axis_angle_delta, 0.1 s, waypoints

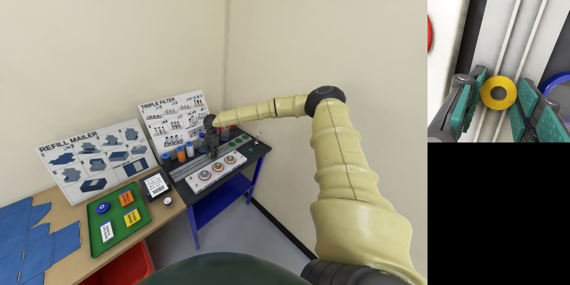R 776 -200 837, 0 0 -100, 93 37 0, 39. Base. Head -16 39. Camera 133 -25 1464, 75 -22 -63, -28 -96 0

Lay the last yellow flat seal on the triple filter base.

position: -2.2 1.2 2.8; rotation: 0.54 -0.10 0.84 0.6; gripper: 3.6
base: 0.0 0.0 0.0
head: 0.4 0.1
